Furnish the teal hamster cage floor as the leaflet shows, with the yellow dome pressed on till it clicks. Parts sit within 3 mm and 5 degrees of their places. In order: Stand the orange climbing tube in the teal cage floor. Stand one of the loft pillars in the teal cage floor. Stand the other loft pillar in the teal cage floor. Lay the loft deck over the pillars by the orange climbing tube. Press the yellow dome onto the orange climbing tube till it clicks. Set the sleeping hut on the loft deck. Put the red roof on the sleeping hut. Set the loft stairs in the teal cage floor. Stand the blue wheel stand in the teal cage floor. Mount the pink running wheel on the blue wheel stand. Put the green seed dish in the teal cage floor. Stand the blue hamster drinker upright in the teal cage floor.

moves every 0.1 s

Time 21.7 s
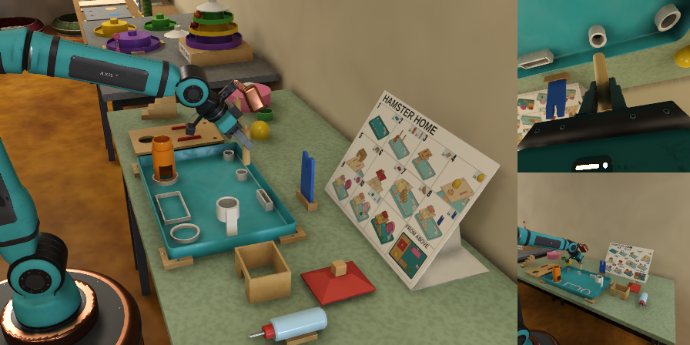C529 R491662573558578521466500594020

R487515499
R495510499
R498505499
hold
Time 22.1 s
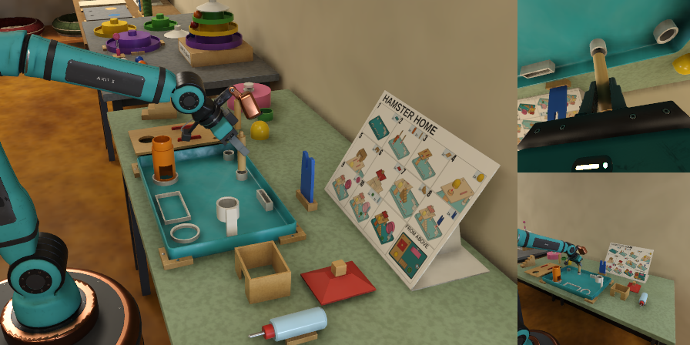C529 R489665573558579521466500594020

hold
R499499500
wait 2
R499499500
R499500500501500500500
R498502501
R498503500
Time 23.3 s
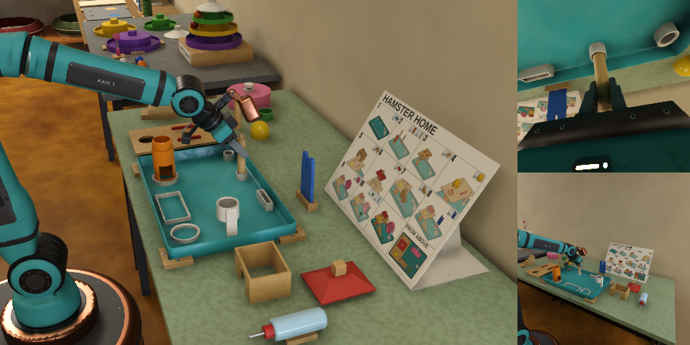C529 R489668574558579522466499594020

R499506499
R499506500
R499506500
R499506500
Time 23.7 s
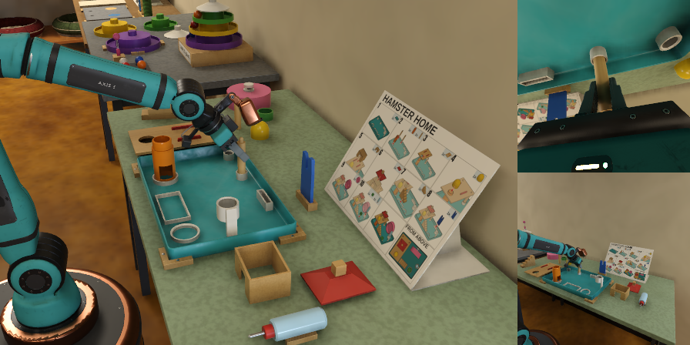C529 R489670574558579522466499594020

R499506500
R499506500
R499505500
hold
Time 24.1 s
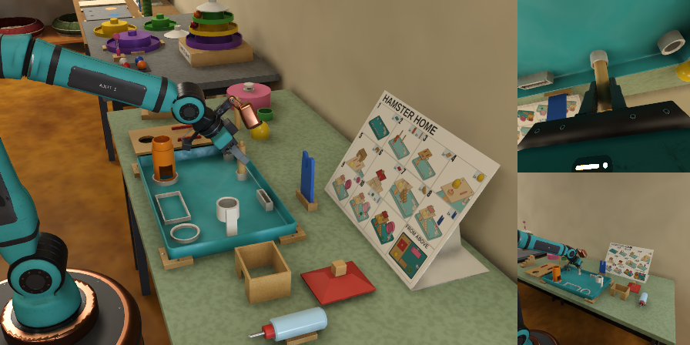C529 R489672574558579522466499594020

R499502500
hold
hold
R499499500500500500500
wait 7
R499499500500500500514
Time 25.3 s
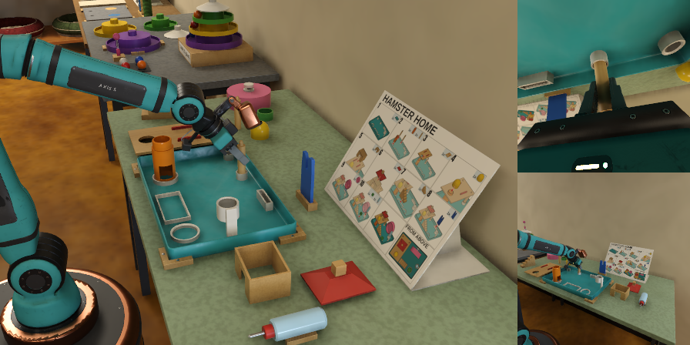C529 R489672574558578522466500594020

hold
hold
hold
R499496499
R499487499
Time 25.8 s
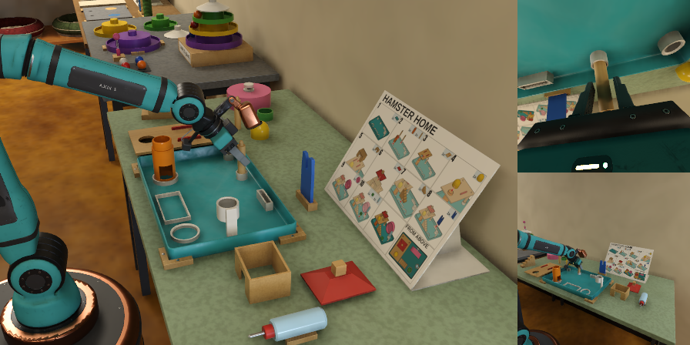C529 R489672574558579522466500594034

R499475500
R499456502500500501500
R498442507500499501500
R496434516500498501500
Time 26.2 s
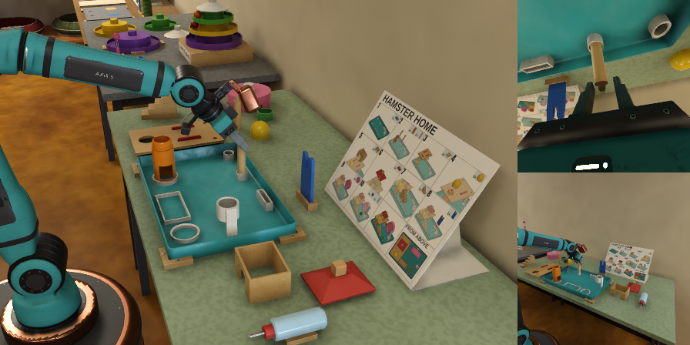C529 R489659575557579522465499594034

R494435528499496501503
R491445543498495502500
R489458556498493503503
R488474566498492504500
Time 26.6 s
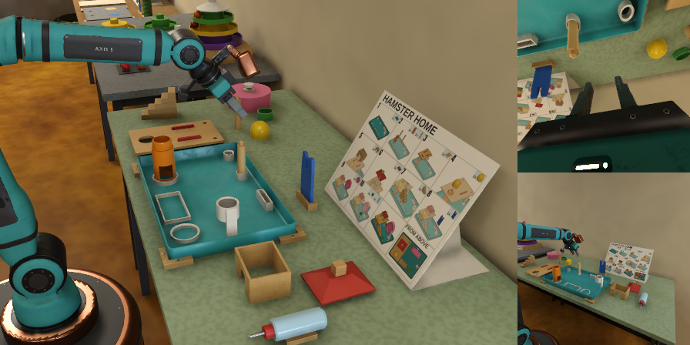C529 R486642588554581523460501592040

R487487571498491505500
R486499574498490505500
R485506575498490504503
R485510575498490504500
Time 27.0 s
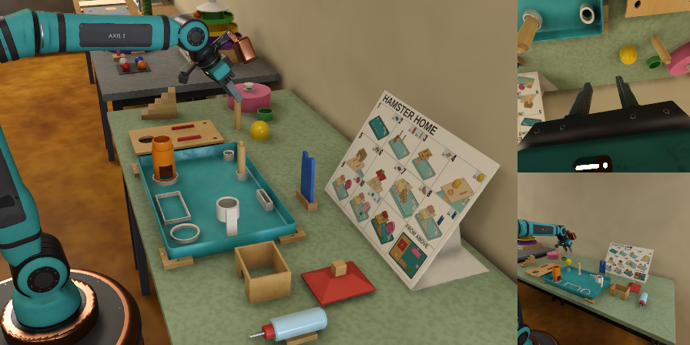C529 R482641612548584525451501587043

R485511575498490504500
R485513574499490504500
R486516573499490504504
R486517570499491504500
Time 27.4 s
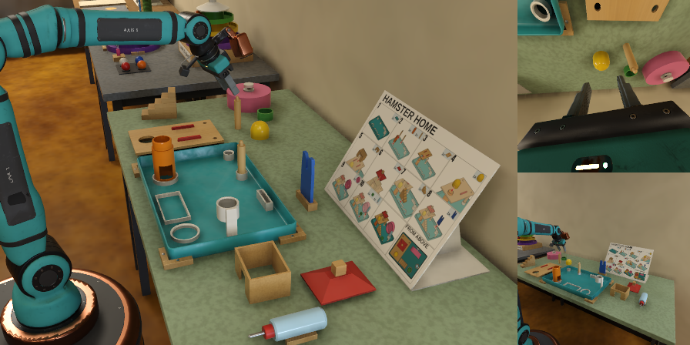C529 R477645635541587528442501581047

R487520564499491504500
R490520551500493503500
R492519535501495502500
R496514519501497501500
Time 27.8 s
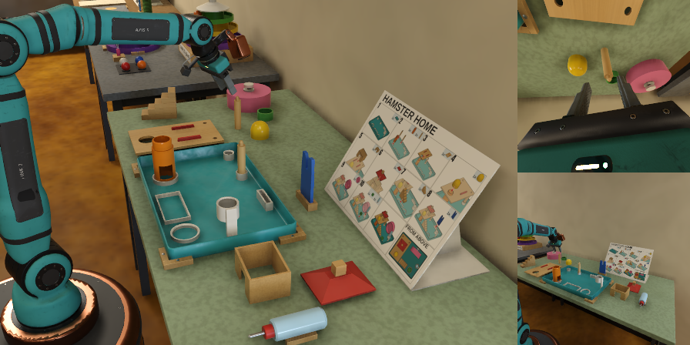C529 R474651652537588530436500577047

R497510509
hold
hold
hold
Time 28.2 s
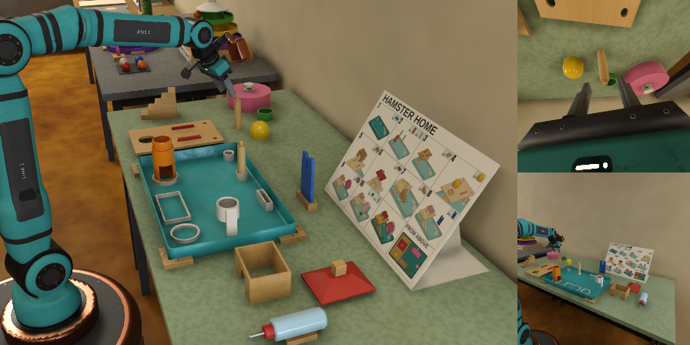C529 R473654653536588531435500576047

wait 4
R500500499
hold
hold
R500499499
hold
hold
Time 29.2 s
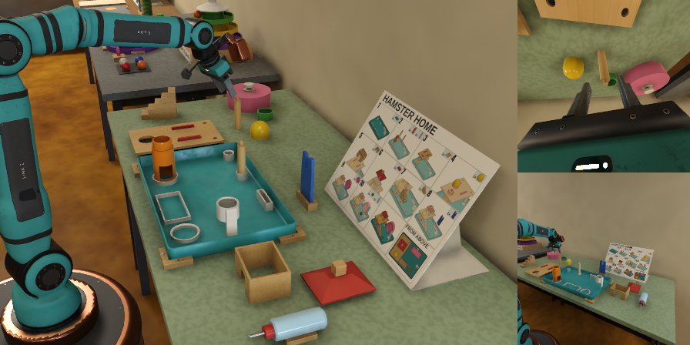C529 R474654653536588531435500576047

R503507502
R506516505
R511527508
R513534511
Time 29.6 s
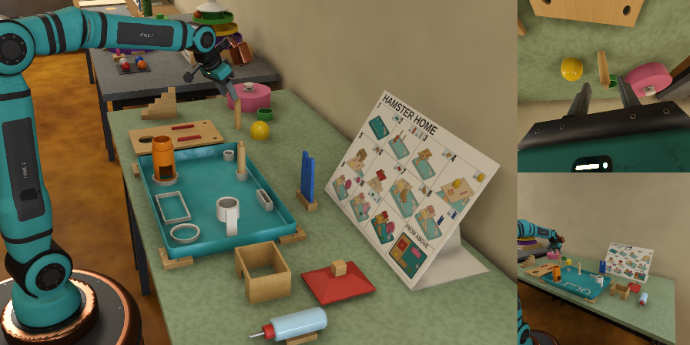C529 R475658654536588531435500576047

R514536512
R514535512
R512529509
R509523507
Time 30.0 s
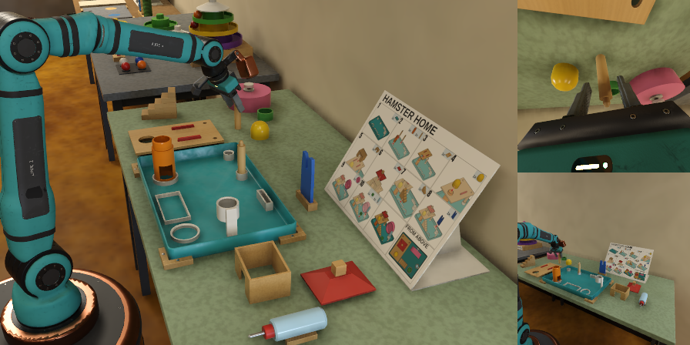C529 R480670658536588531435500576047

R506515504
R503508503
hold
R500500500
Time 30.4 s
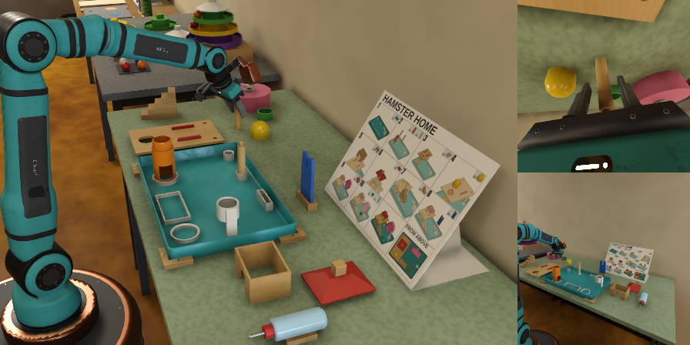C529 R482674660536588531435500576047

hold
R500499499500500500460
R500499499500500500460
R499499499500500500460
